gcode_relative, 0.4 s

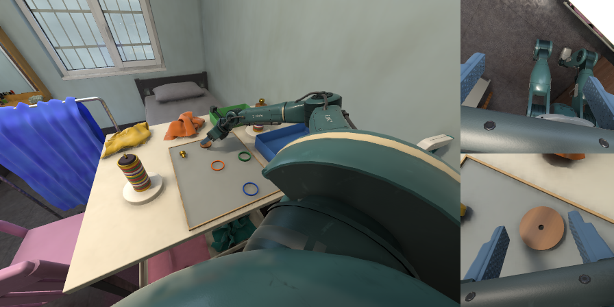R 570 -465 55, 68 18 -71, 26 -97 0, 67. L 351 225 344, 0 0 -100, 0 -100 0, 110. Base. Head -50 41. Camera 84 -65 490, 49 -58 -65, -76 -65 0

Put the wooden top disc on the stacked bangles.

T1 G91 G1 X3.3 Y-1.0 Z-4.5
